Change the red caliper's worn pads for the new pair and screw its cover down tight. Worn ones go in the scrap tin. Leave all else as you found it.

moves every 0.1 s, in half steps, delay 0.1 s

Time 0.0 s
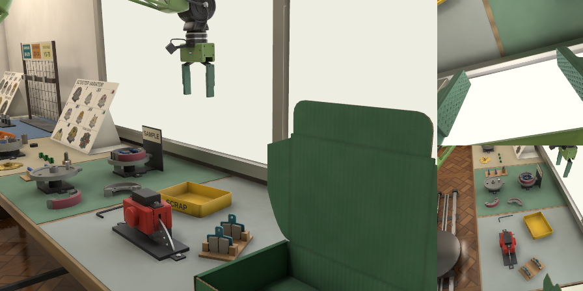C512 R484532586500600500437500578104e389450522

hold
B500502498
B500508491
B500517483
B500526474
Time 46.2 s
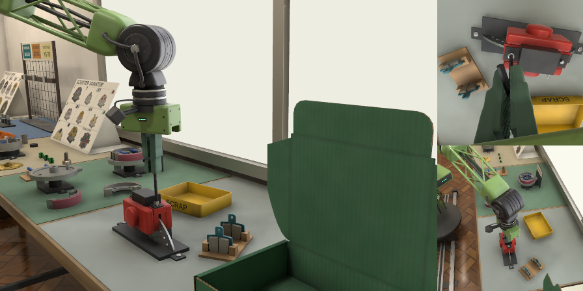C512 R467561464500600500408500539004e360465491

R503500502500422500500
R504502500500424500500
R503500502501422498500
R503500502500420500500
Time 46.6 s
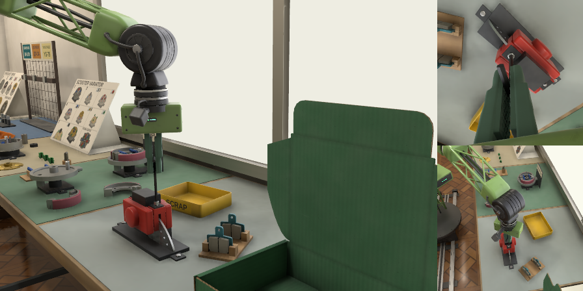C512 R468561464500600500402500481004e360466491

R503500502500420500500
R503500504500422500500
R503500504502436501500
R501500503502456501500
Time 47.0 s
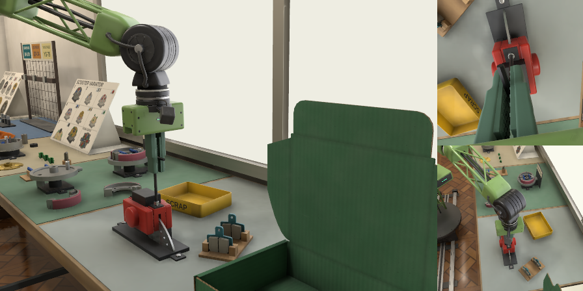C512 R469561465500600499424499435004e361466491

R500496500500486500500
R500492500501508498500
R500490500500512500500
R501492498
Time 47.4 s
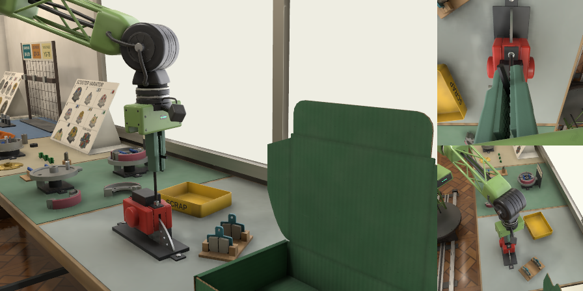C512 R469560465500600500441500419004e361466491

R500494500500500500500
hold
hold
hold
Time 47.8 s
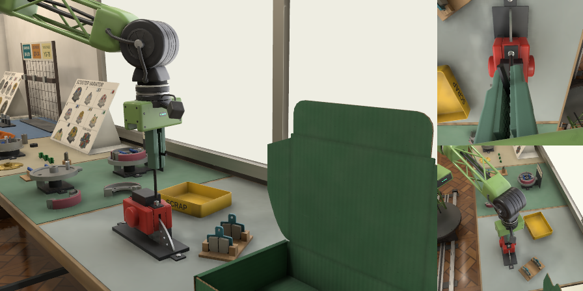C512 R469559465500600500439500420004e360466491

R500500500500518500500
R498500499500540500500
R497500498500560500500
R497500496500574500500
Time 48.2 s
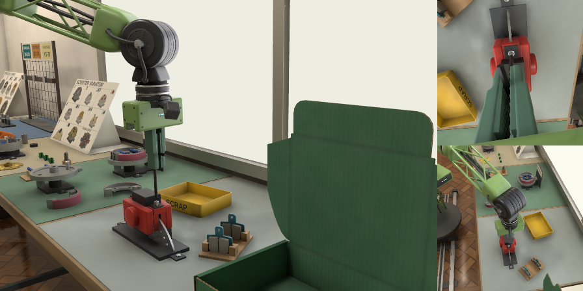C512 R469559465500600500429500430004e360466491

R497500498500580500500
R497500498500580500500
R496498500500582500500
R496500500500582500500
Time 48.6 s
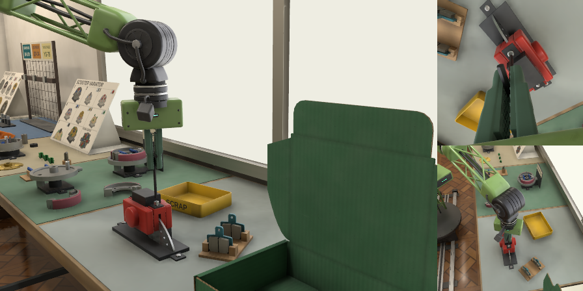C512 R468559464500600500402500480004e360465491

R496502500500580500500
R495500502500580500500
R496500503500582500500
R496500503500582500500
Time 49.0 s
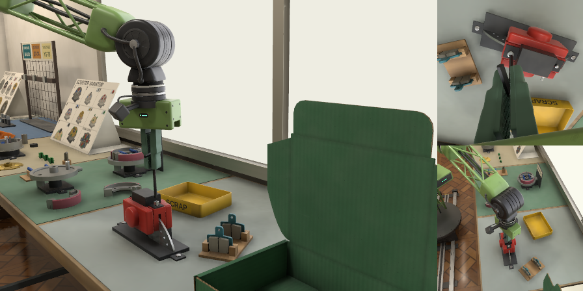C512 R467559464500600500408500540004e359464491

R496500503500582500500
R497500505500582500500
R497498505500580500500
R498500503500580500500
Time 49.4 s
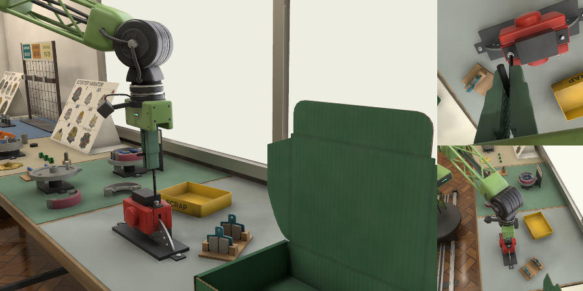C512 R466559465500600500449500586004e358463492

R498500503500582500500
R500500504500582500500
R502500505500582500500
R503500504500582500500
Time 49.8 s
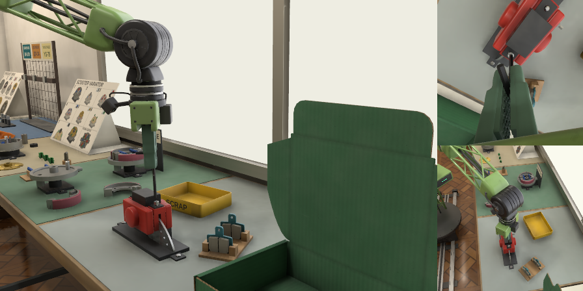C512 R466559466500600500507500600004e358463492

R503500504500580500500
R503500504500580500500
R503500504501582498500
R503500502501582498500
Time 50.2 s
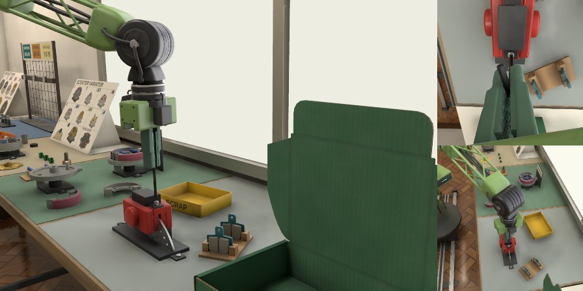C512 R467559467500600500563500578004e359463493

R503498502500582500500
R503500502500582500500
R503502502500580500500
R504500500500580500500
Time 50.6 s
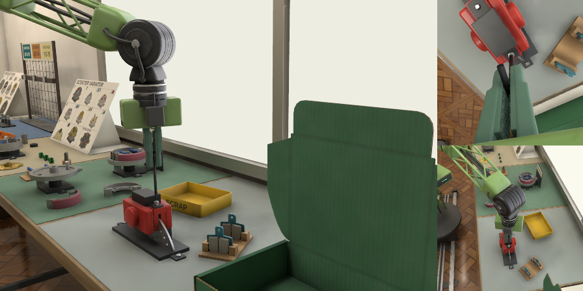C512 R467559467500600500596500527004e359464493

R505500498500582500500
R505500498500582500500
R504500497500582500500
R504502497500582500500
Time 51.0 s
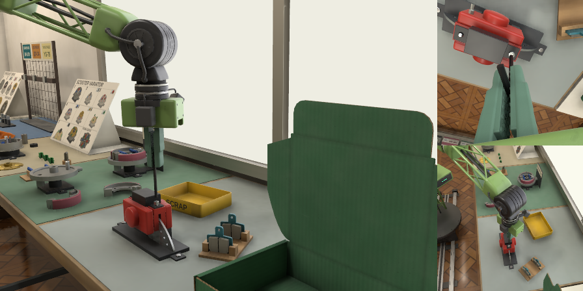C512 R468559467500600500597500474004e360465493

R504500497500580500500
R504498497500578500500
R502500497500566500500
R501500498500550500500
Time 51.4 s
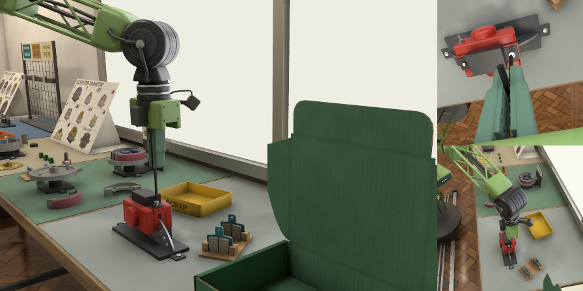C512 R469559467500600500559500419004e361466492

R500498500500528500500
hold
hold
hold
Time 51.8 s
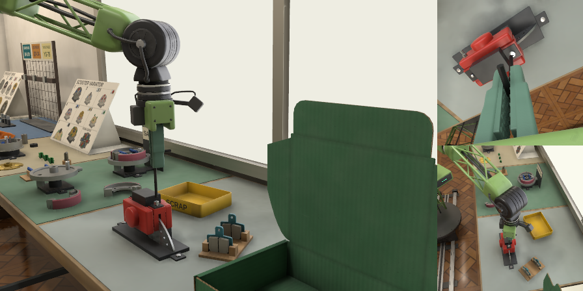C512 R469559466500600500538500408004e361466492

R501504498
R499508497
R499510497
R501508498499498497500
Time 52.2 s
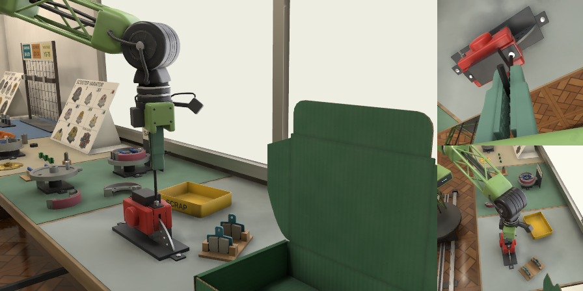C512 R469560466500600500539500408004e361466492

R500508500499490497500
R499506502500478500500
R499504502500456500500
R499504502500434500500
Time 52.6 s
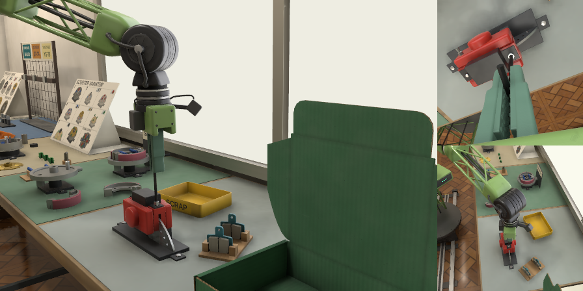C512 R469561466501600500546500411004e361466492

R496502503500422500500
R497502501500418500500
R497502501500420500500
R497502501500424500500
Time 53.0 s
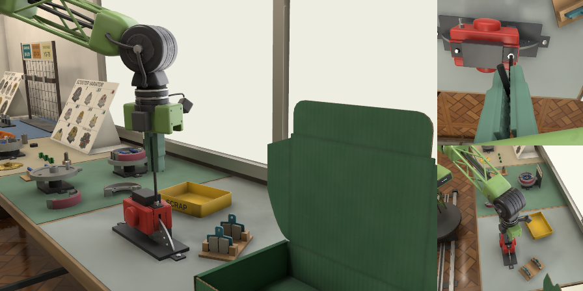C512 R468561467501600500589500455004e360465492

R497502501500424500500
R496500500500420500500
R497500498500418500500
R497500498498418499500
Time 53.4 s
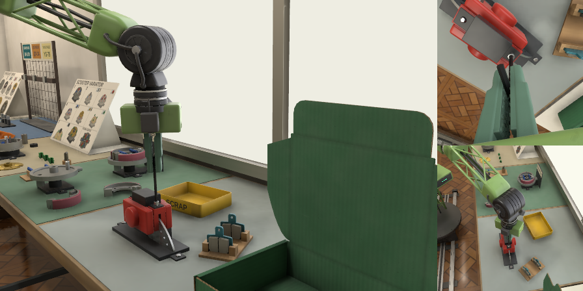C512 R468561467500600501599500512004e360465492

R497500498498420499500
R497500498498420499500
R499500497499422502500
R499500497499424502500
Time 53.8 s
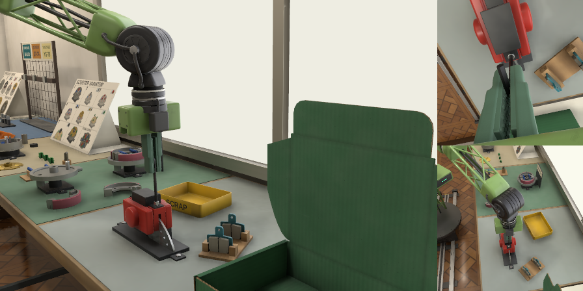C512 R467561466500600501575499566004e359464492

R499500497500422500500
R497500496501420498500
R500500496500420500500
R500500496498418499500
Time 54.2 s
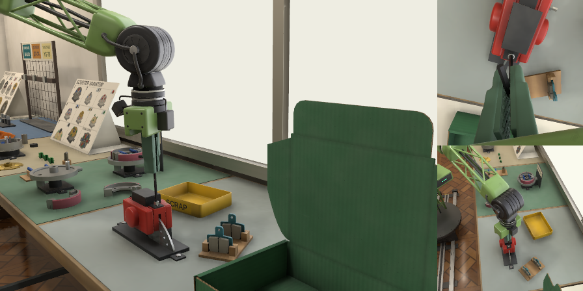C512 R467561466500600501526499597004e359465491

R500500496498418499500
R500500496500420500500
R502500497500422500500
R502500497500424500500
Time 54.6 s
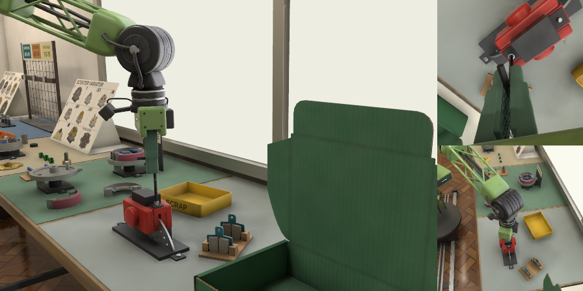C512 R467561465499600500466499594004e359465491

R502500497498422499500
R504500497498420499500
R504500497500420500500
R504500497500420500500
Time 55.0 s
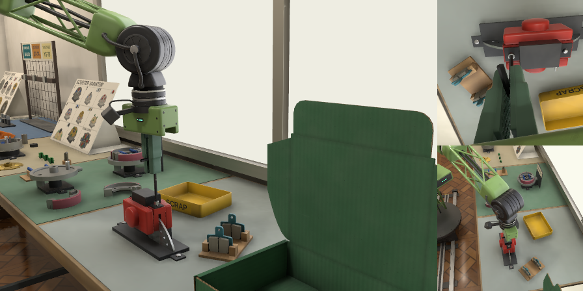C512 R467561464500600500419500559004e360465491

R503500499498418499500
R503500499498418499500
R504500500500422500500
R504500500500424500500
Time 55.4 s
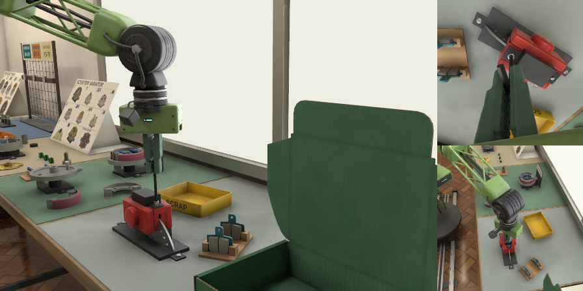C512 R468561464500600499400500502004e360466491

R504500500500424500500
R504500500500420500500
R503500502500418500500
R503500502498422499500
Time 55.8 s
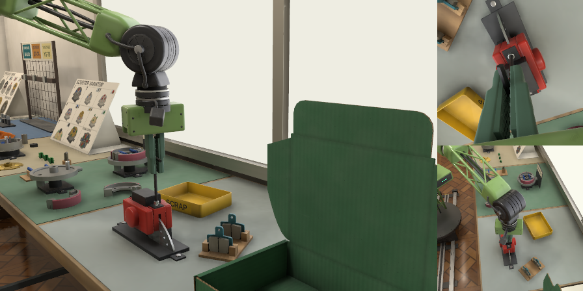C512 R469561464499600500415500447004e361467491

R502500501498438499500
R502498501501458498500
R500496500501484498500
R500492500500506500500
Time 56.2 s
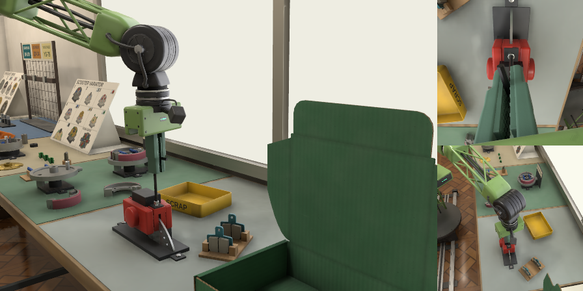C512 R469561465500600500443500418004e361466491

R500488500500512500500
R500490500
R501494498500500500500
hold
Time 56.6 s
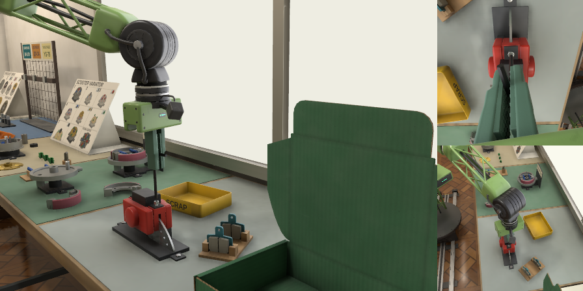C512 R469559465500600500439500421004e360466491

hold
hold
R498500499500518500500
R498500499500540500500
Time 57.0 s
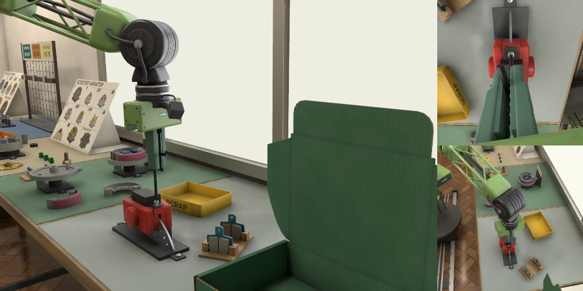C512 R469559464500600500438500422004e360466491

R498500499500560500500
R497500498500574500500
R497500498500580500500
R497500498500580500500
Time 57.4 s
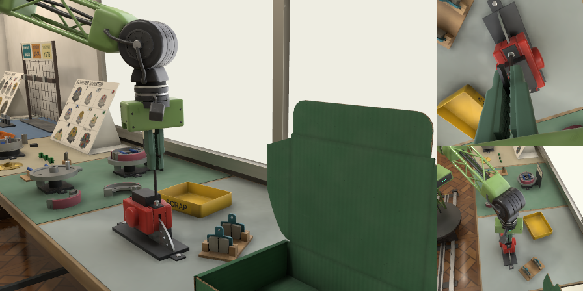C512 R469559464500600500412500452004e360466491

R496500500500582500500
R496500500500582500500
R495500502500580500500
R495502502499580502500
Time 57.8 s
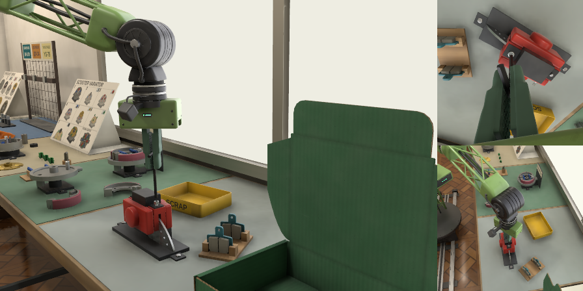C512 R468559464500600500402500519004e359465491

R495500502500582500500
R498500503500582500500
R496500503502582501500
R498500503502582501500
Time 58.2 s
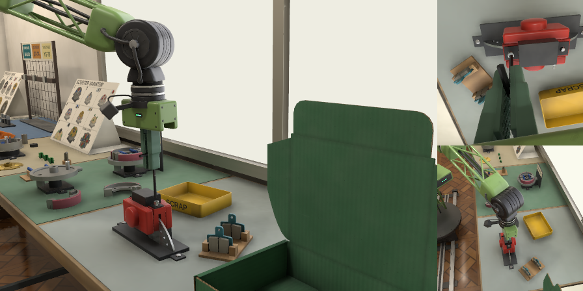C512 R467559465500600500430500572004e359464491

R499500502500580500500
R500500504500580500500
R500500504500582500500
R500498504500582500500
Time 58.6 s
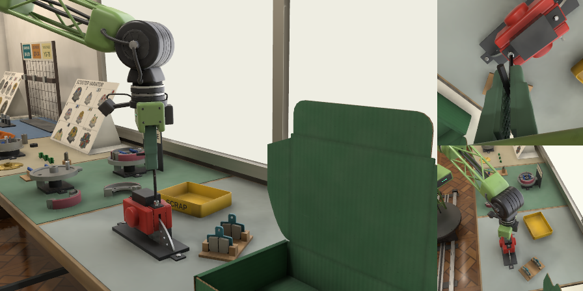C512 R466559465499600500484500599004e359464491

R500500504500582500500
R500500504500582500500
R503500504500580500500
R503500504500580500500
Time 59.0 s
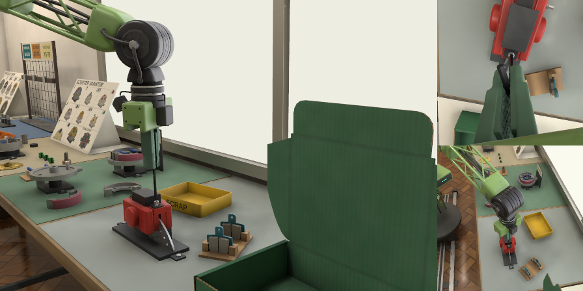C512 R466559466500600501544500590004e359464492

R503500504500582500500
R503498504500582500500
R503500502500582500500
R504500500500582500500
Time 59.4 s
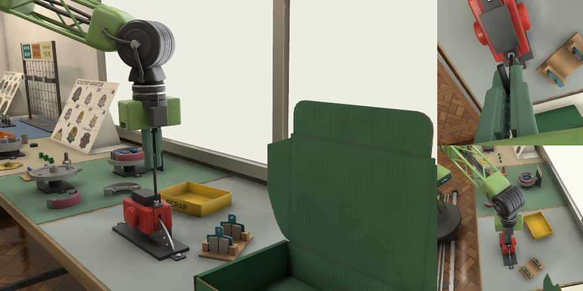C512 R467559467500600501587500548004e359464492

R504500500500580500500
R504500500500580500500
R504500500500582500500
R503500499500582500500
